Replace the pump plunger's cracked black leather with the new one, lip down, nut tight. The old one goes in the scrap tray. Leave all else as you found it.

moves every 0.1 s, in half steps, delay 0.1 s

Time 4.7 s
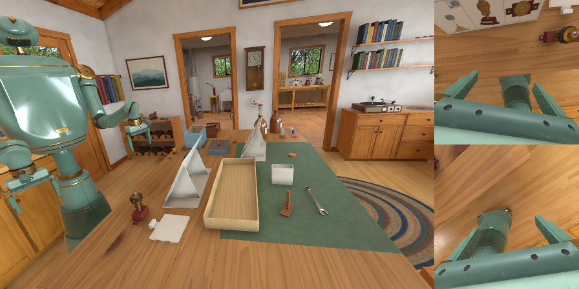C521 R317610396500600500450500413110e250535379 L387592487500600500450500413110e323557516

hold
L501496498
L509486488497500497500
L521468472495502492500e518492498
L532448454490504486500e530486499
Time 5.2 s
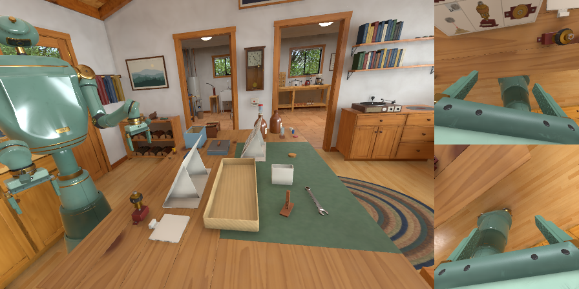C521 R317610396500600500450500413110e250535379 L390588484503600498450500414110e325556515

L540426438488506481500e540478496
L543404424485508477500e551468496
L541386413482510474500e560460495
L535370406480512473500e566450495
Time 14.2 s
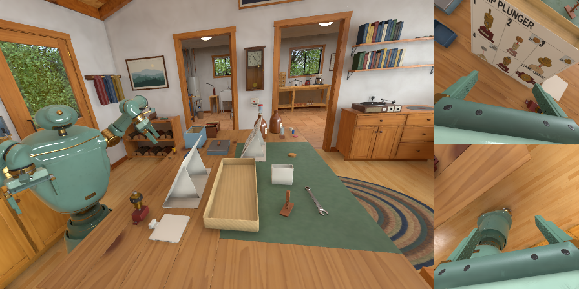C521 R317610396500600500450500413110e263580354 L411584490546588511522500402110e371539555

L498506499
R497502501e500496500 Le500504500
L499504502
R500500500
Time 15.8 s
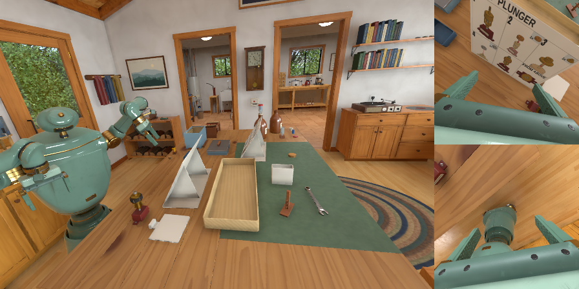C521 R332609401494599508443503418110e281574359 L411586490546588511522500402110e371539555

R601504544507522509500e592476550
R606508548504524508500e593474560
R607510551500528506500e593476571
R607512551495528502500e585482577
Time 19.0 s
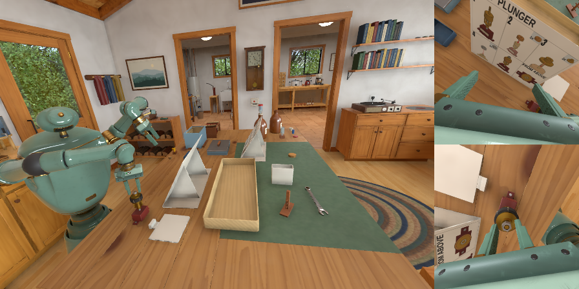C521 R394627429500600500407500464033e326571404 L411586490546588511522500402110e371540555

hold
hold
hold
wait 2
R497498501501452498500
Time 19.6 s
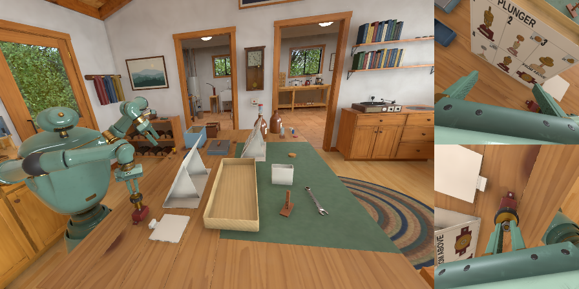C521 R394627428500600500407500465016e326571404 L411586490546588511522500402110e371540555

R497498501501404498500
R497498501502390501500
R497498501502390501500
R499498502500390500500
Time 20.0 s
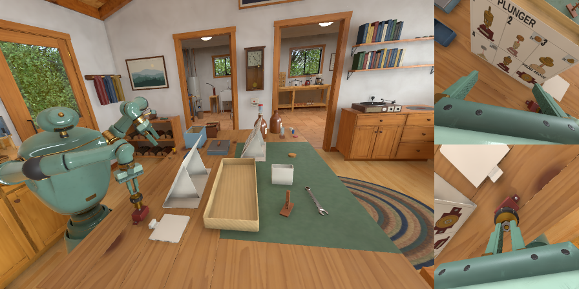C521 R394627428500600500450500414016e327577402 L411586490546588511522500402110e371540555

R499498502500390500500
R497498501500390500500
R497498501500390500500
R497498501500392500500
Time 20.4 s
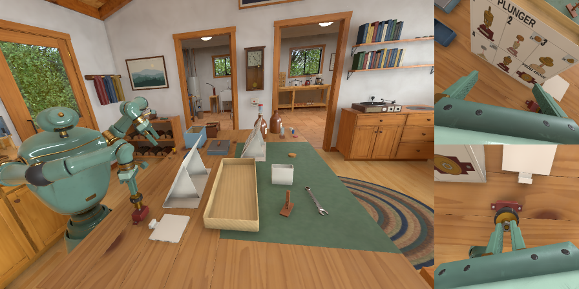C521 R394627428500600500532500405016e328583401 L411586490546588511522500402110e371540555

R499498502500392500500
R499498502500390500500
R499498502500390500500
R497498501500390500500
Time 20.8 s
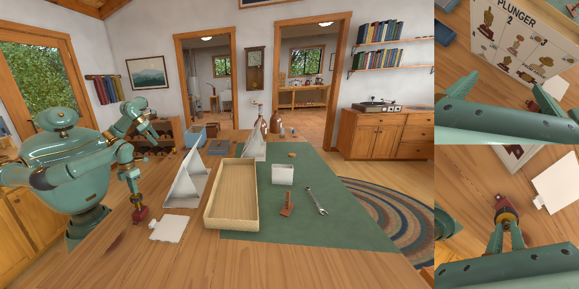C521 R394627428500600500592500461016e329588402 L411586490546588511522500402110e371540555

R497498501500390500500
R497498501500392500500
R499498502500392500500
R499498502500390500500
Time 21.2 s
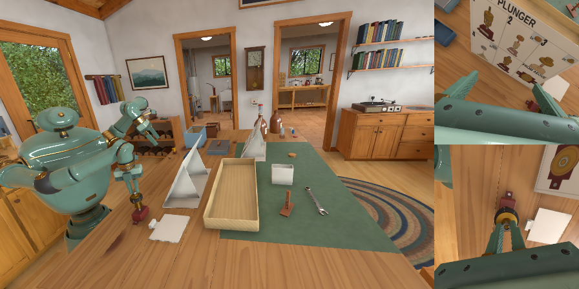C521 R394627428500600500590500543016e329593404 L411586490546588511522500402110e371540555

R499498502500390500500e500506504
R497498501500390500500e500498500
R497498501500390500500e500502500
R497498501500390500500e500502500
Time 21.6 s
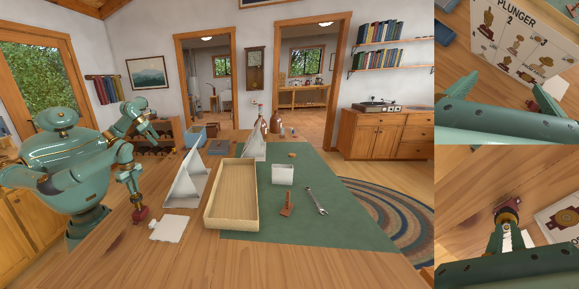C521 R394627428500600500527500596016e329595405 L411586490546588511522500402110e371540555

R497498501500390500500e500498500
R497498501500392500500e500498500
R497498501500400500500
R497498501500436500500
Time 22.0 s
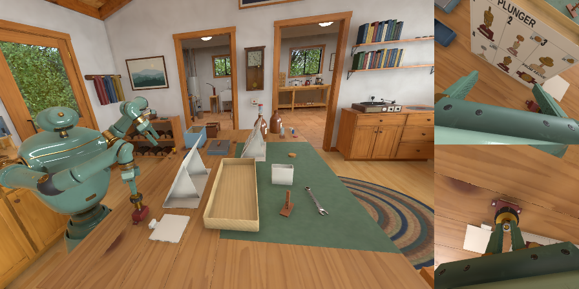C521 R394627428500600500447500585016e330595405 L411586490546588511522500402110e371540555

hold
hold
hold
R497498501500500500517
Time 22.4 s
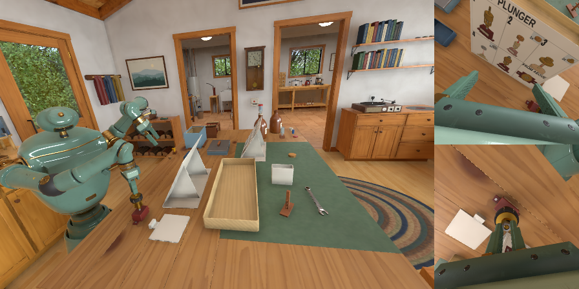C521 R394627428500600500432500573016e330596405 L411586490546588511522500402110e371539555

hold
hold
hold
R500500500500528500500
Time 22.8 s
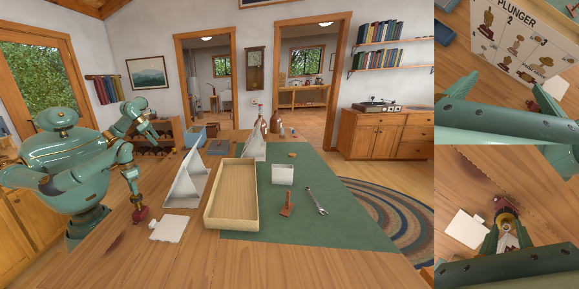C521 R394627428500600500432500573033e330596405 L411586490546588511522500402110e371539555

R500498500500574500500
R500498500500606500500
R498498499500614500500
R498498499500616500500
